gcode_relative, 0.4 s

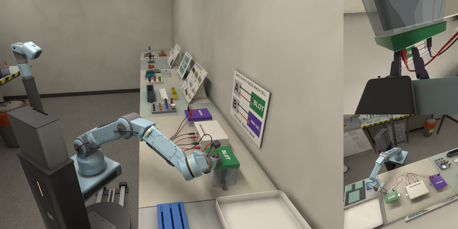R 221 -700 150, 92 -17 -34, 19 98 0, 22. Base. Camera -526 -983 749, 74 51 -44, 56 -83 -2

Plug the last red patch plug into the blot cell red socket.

G91 G1 X-37.5 Y11.1 Z20.3
